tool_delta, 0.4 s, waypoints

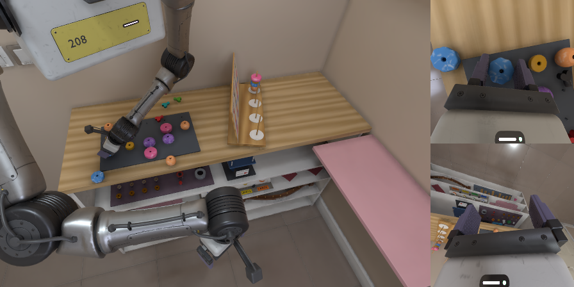R 26 598 195, 0 100 0, -73 0 -69, 94. L -444 791 638, -67 74 5, 7 0 100, 48. Base. Camera 1679, 1 76 65, 100 -1 0

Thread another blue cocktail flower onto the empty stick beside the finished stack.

R500500501 L478544415499500501496 B500500500
